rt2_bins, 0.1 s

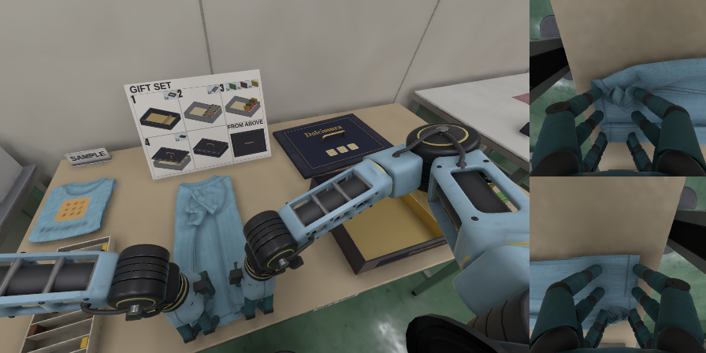R 286 -39 26, 0 19 -98, -100 1 0, 40, tips 18 -28 131, 19 28 131, -19 28 131, -19 -27 132. L 286 60 26, 0 -19 -98, 100 0 0, 40, tips 18 28 131, 19 -28 132, -19 -28 131, -19 28 131. Base. Head -17 46. Camera 130 -24 555, 66 -21 -72, -30 -95 0

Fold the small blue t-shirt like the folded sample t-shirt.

0 128 128 127 128 128 128 164 128 128 128 128 128 128 128 128 128 128 128 128 129 128 127 128 128 128 164 128 128 128 128 128 128 128 128 128 128 128 128 128 128 128 128 128
